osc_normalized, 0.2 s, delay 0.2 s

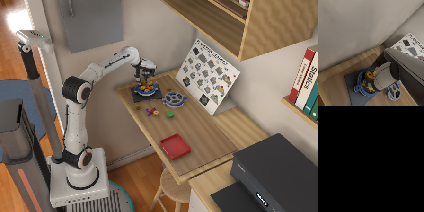R 479 466 95, -1 0 -100, 77 64 -1, 15, tips 22 41 176, 22 90 178, 9 64 89, -15 61 80, -31 60 72. Base. Camera 215 -1037 1245, 18 73 -67, 97 -23 1

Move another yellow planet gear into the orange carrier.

[0.002, 0.001, -0.026, 0.000, 0.000, 0.000, 1.00, 0.000, 0.000, 0.000, 0.000, 0.000, 0.000, 0.000, 0.000, 0.000, 0.000, 0.000, 0.000, 0.000, 0.000, 0.000, 0.000, 0.000, 0.000]
